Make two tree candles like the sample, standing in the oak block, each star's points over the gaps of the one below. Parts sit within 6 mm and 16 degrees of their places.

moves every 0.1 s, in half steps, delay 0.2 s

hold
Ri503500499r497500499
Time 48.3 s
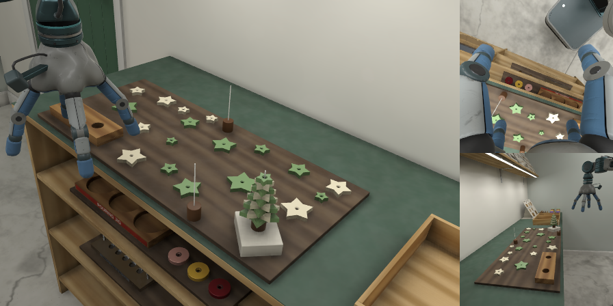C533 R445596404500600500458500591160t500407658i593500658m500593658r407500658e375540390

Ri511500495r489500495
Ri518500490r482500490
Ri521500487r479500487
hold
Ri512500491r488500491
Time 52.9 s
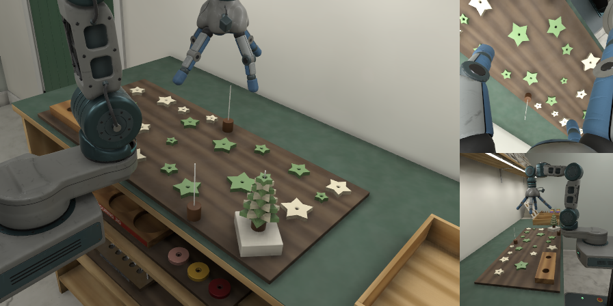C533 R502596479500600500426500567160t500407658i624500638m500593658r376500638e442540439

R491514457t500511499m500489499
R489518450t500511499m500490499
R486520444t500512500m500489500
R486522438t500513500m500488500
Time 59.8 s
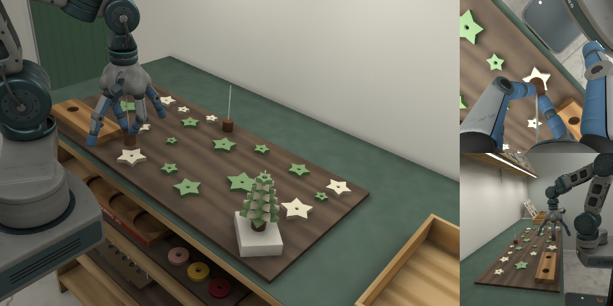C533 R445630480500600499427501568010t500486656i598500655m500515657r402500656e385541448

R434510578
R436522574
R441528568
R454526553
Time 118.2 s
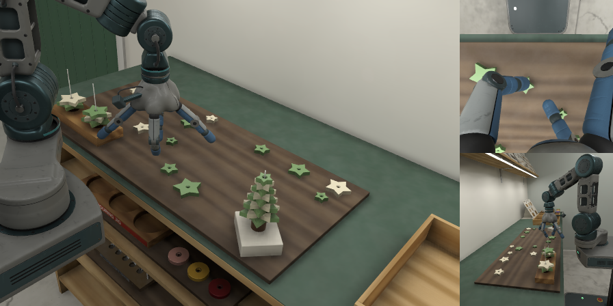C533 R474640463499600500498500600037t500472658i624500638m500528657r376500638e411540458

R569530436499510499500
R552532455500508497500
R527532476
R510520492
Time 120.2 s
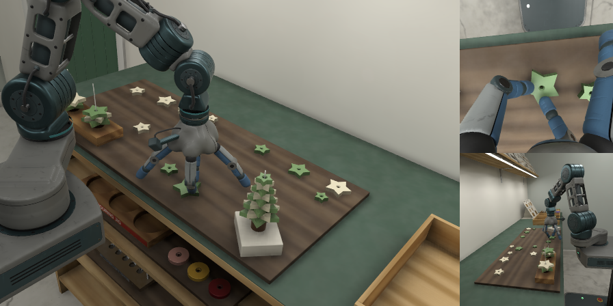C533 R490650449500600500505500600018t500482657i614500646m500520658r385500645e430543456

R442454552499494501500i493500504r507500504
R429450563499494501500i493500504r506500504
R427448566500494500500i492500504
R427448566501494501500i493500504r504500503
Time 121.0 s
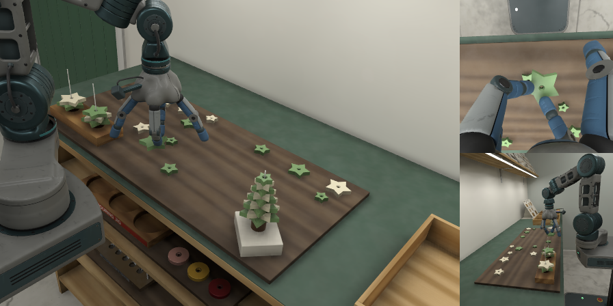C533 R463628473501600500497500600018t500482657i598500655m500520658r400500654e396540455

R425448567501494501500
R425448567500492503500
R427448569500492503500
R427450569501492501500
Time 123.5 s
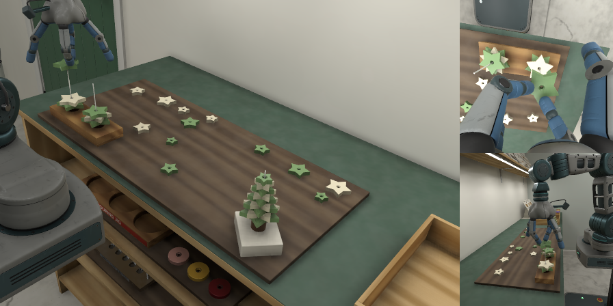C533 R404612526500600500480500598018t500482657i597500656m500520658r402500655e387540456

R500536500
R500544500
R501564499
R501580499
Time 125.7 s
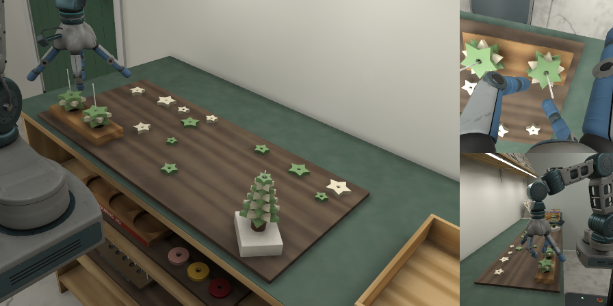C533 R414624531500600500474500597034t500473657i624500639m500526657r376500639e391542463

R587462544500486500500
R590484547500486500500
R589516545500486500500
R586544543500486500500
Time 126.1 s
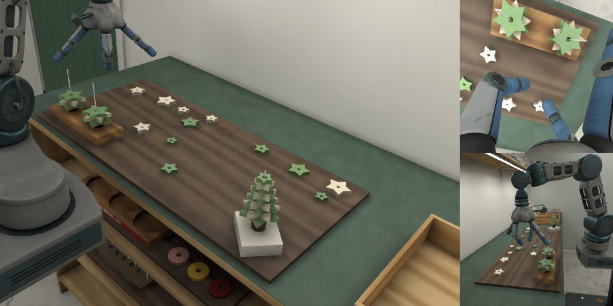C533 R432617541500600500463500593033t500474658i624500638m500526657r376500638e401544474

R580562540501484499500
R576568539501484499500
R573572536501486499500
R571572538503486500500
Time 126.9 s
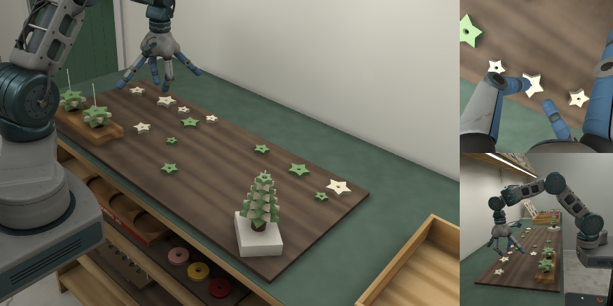C533 R461643556500600499445501583033t500474658i624500638m500526657r376500638e425559497

R506524503
R500508500
hold
hold
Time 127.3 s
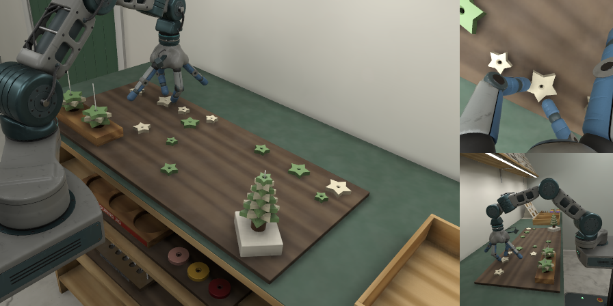C533 R464649557500600500443500582033t500474658i624500638m500526657r376500638e428562499

R499504499t500506500m500495500
R499506499t500512500m500489500
R500504500t500512500m500489500
Rt500506500m500489500
Rm500498500
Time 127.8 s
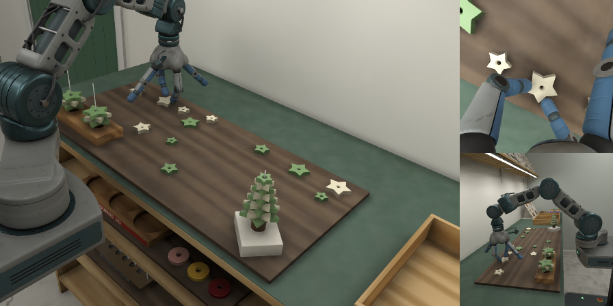C533 R464650557500600500443500582019t500482658i624500638m500520657r376500638e428562499

Rt500508495i499500501m500489493r501500501
Rt500516490i496500504m500478486r504500504
Rt500522487i493500506m500470480r507500506
Ri493500506r507500506
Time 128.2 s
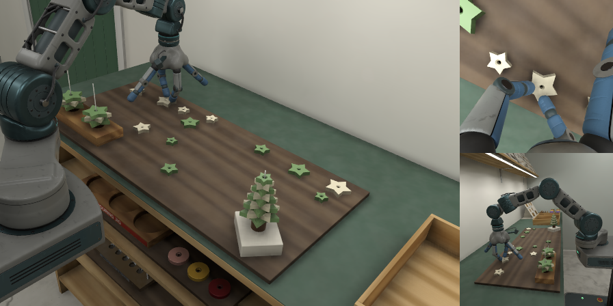C533 R464650557500600500443500582015t500484658i623500639m500518658r377500640e428562499

R499500499i493500505r507500506
R496486496i493500505r507500505
R489468488500498500500i493500505r506500504
R476448467500496500500i493500505r505500504
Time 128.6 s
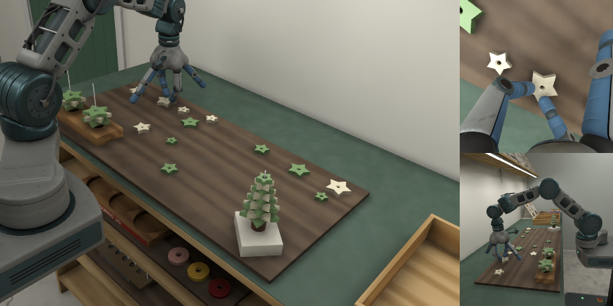C533 R464649557500600500443500582015t500484658i614500646m500518658r386500647e428561499

R461436448500494500500i493500505r507500504
R452428437500492500500i494500504r506500504
R449426435499490501500i497500502r503500502
R447426433499490501500i499500500r504500502
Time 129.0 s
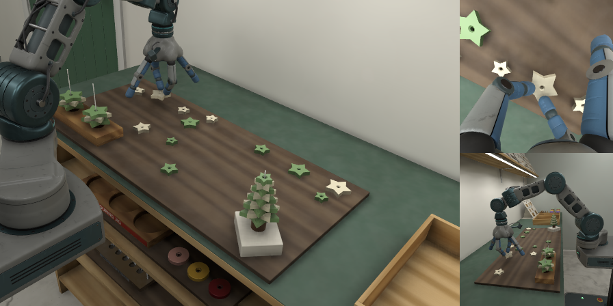C533 R458638549500600501441500580015t500484658i607500652m500518658r393500651e419551488

R447426433497490500500i501500499r501500501
R446426432497490500500i499500500
R446426432497490500500i497500502r501500500
R446432429499490501500i496500502r497500498e440484429
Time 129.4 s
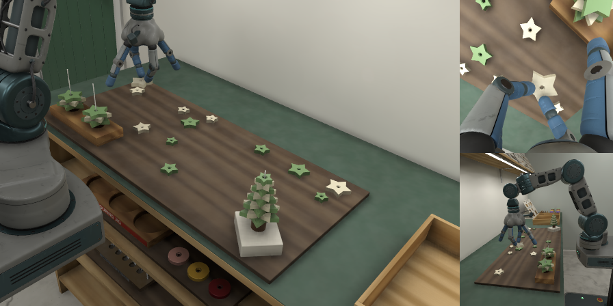C533 R445620533500600501434500575015t500484658i605500652m500518658r395500653e407543472

R443444426499490501500
R438472422497490500500r501500500
R440498424497492500500i498500501r502500501
R452512437497494500500
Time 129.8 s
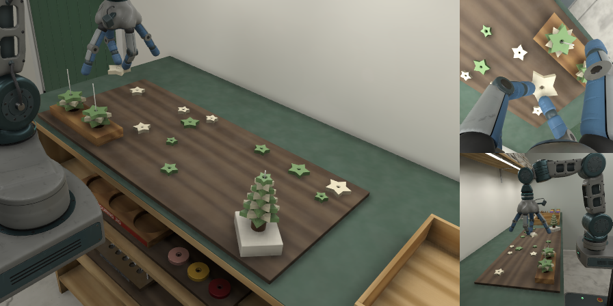C533 R434609520500600501429499571015t500484658i601500654m500518658r394500652e394540456

R467514456499496501500i497500501r504500502
R483510480
hold
R500500500497500500500i499500500r503500501
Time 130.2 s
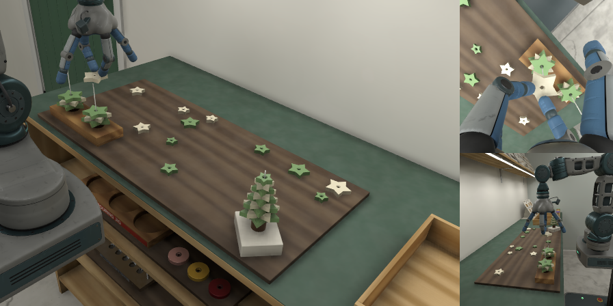C533 R425612508500600501426499568015t500484658i599500655m500518658r397500654e386540447

hold
Rr503500501
hold
hold
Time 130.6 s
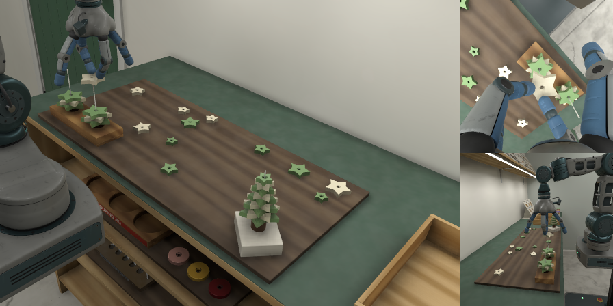C533 R425612508500600500426500568015t500484658i597500656m500518658r402500655e387540447

R501510499
R503522500500498500500
R503532500
R503538500
R500556500
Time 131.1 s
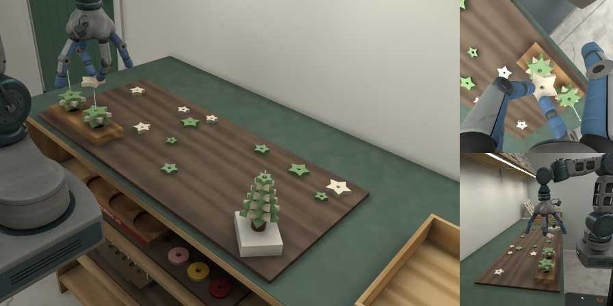C533 R425615508500600500426500567015t500484658i597500656m500518658r403500656e387540448

R500570500
R500564500
R500546500
R499524499
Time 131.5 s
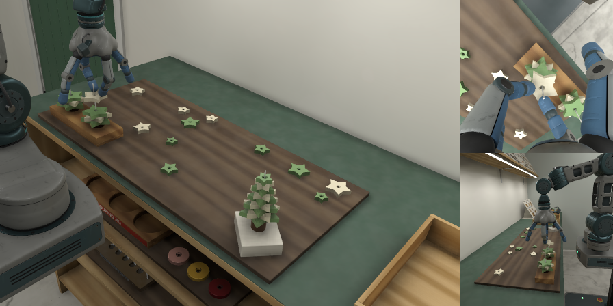C533 R425628508500600499426500567015t500484658i597500656m500518658r403500656e389540451

hold
hold
hold
Rt500521488
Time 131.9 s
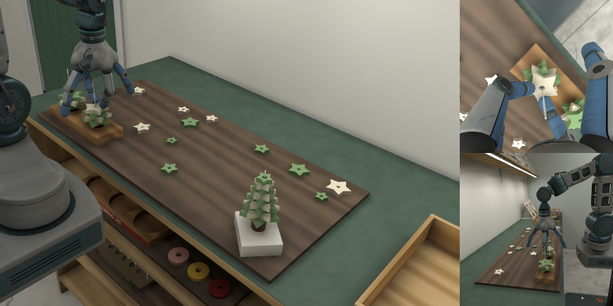C533 R425632508500600500426500567015t500484658i597500656m500518658r403500656e389540451

R500502500t500514491i507500497m500478486r493500497
Rt500500497i514500492m500494495r485500492
R501498499t500491500i520500488m500506499r480500488
R501480499t500489501m500508500
R501456501i512500491m500510502r489500491
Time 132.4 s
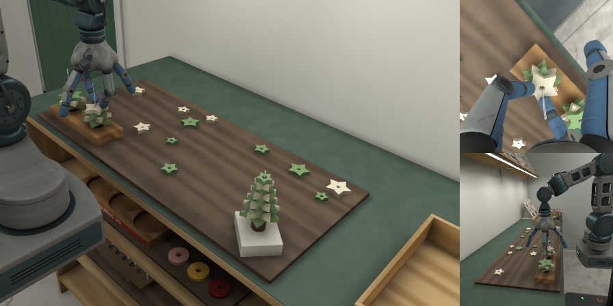C533 R425632507500600500426500567017t500482656i610500649m500518656r390500649e389540451

R503428500t500497500i509500493m500505501r493500494
R513414495r494500495
R546440485500496500500
R582480475499492501500
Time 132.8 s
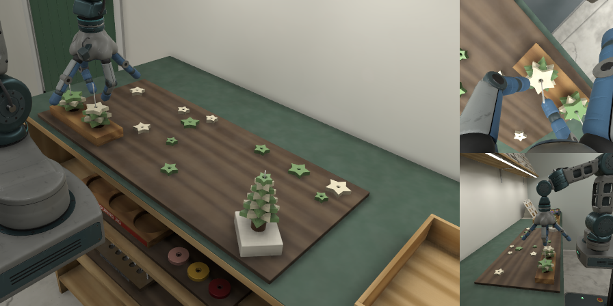C533 R426619507500600500426500567034t500474657i623500639m500526657r378500640e387540448

R605508468499490501500
R609518466500488500500
R606522464500488500500
R606524466499490499500
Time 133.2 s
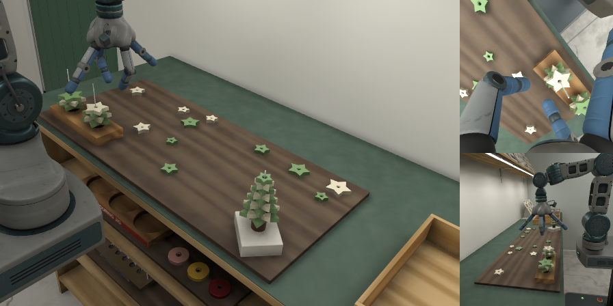C533 R446618501500600500421499561034t500474657i624500638m500527657r376500639e394540453

R606524466499490499500
R606522466501488499500
R604522465501490499500e571506529
R606522466500490497500e575510527
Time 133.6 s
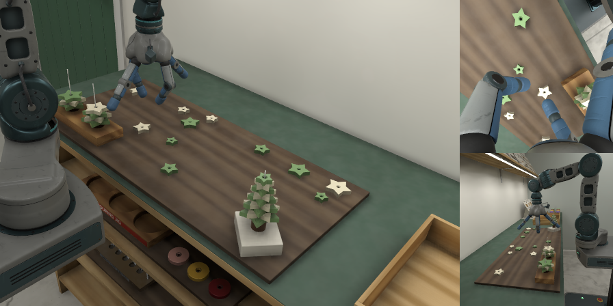C533 R469623494499600500416499554034t500474657i624500638m500527657r376500639e408540459

R603524467499490499500
R606524466499490499500
R607524465500490497500
R604522465500488497500
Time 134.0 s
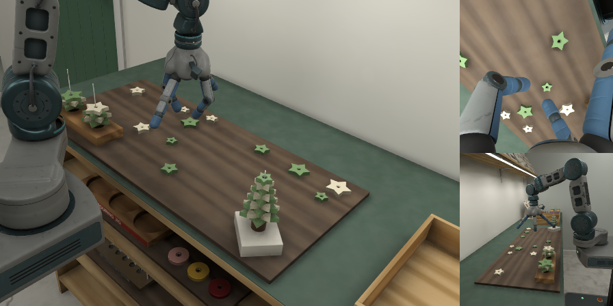C533 R492628486499600500412499548034t500474657i624500638m500527657r376500639e427542464

R605522468501488499500
R605524468501490499500
R604524465501490499500
R604522465500490497500
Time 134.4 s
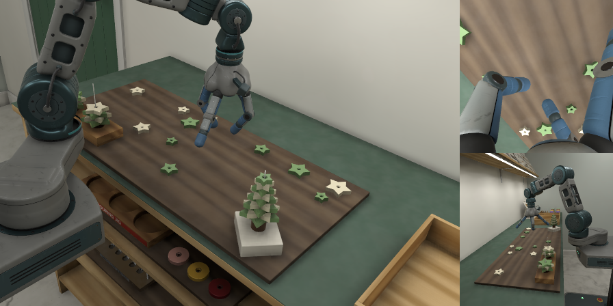C533 R514633479499600500408499540034t500474657i624500638m500527657r376500639e447547465

R606522466500490497500
R605522468501490499500e593544487
R605524468501488499500
R606524466500488497500
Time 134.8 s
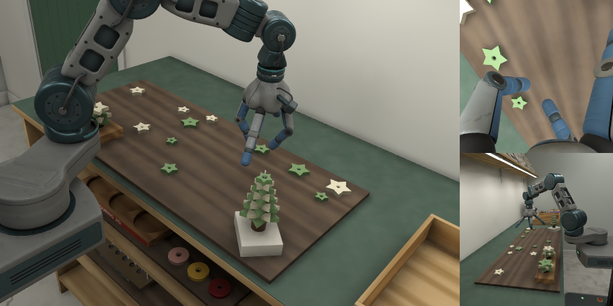C533 R537637471499600500405499532034t500474657i624500638m500527657r376500639e468554462

R606522466500490497500
R606522467501490499500
R602522468501488499500
R593524471501490499500
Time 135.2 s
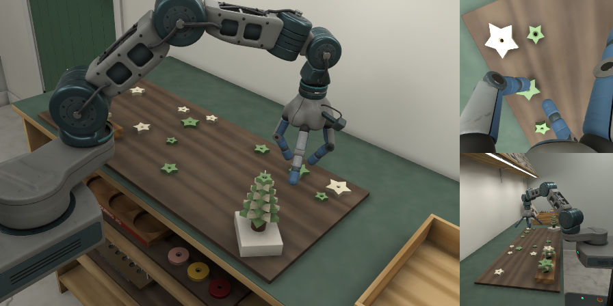C533 R559642464499600499403499524034t500474657i624500638m500527657r376500639e489566457

R566528481501494499500
R538532491
R514520499
R504506501
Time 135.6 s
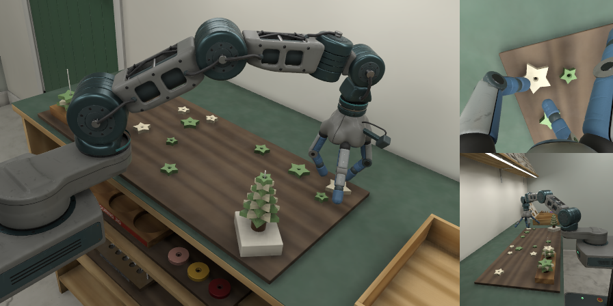C533 R574648459499600500402499519034t500474657i624500638m500527657r376500639e503576452

R500498500500500497500
hold
hold
hold
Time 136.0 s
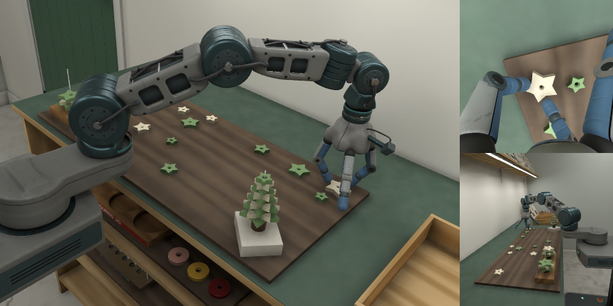C533 R575649459500600500402500519034t500474657i624500638m500527657r376500639e503576452

R500500500
R500502500t500511500m500488500
R500506500
R500506500t500512500m500488500
Rt500503499m500495498
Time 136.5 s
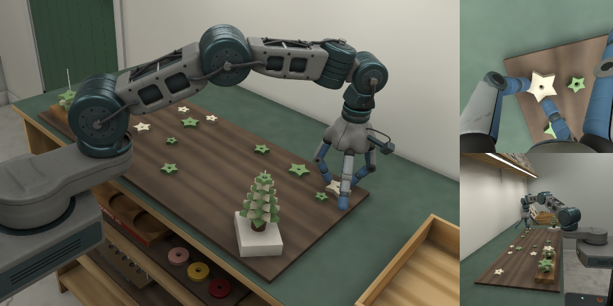C533 R575650459500600500402500519018t500482657i624500638m500519658r376500639e503577452

Rt500508495i497500502m500486492r502500502
Rt500515490i494500505m500475484r505500505
Rt500519488i493500506m500470480r507500506
R500502500i493500505r507500506
